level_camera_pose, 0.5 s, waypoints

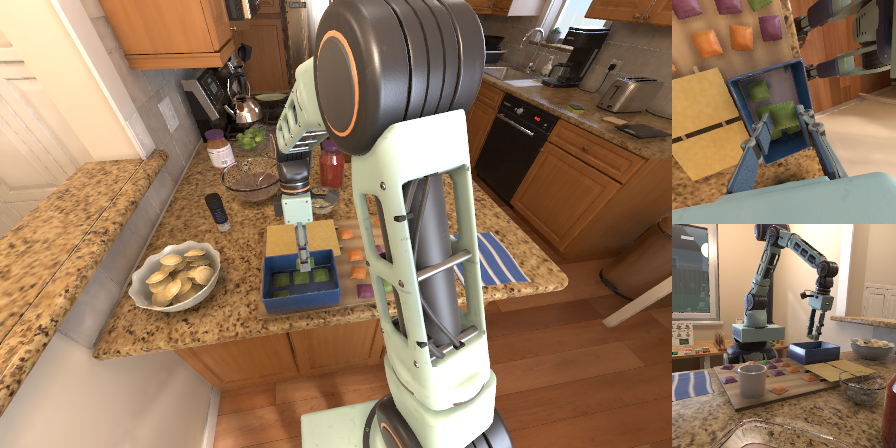R -80 501 411, 4 97 -23, 15 -24 -96, 42. Base. Camera 1553, 0 68 73, 100 0 0
R480625353504597477515476404042 B500500500

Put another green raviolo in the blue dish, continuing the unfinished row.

R476629350504597475515475404040
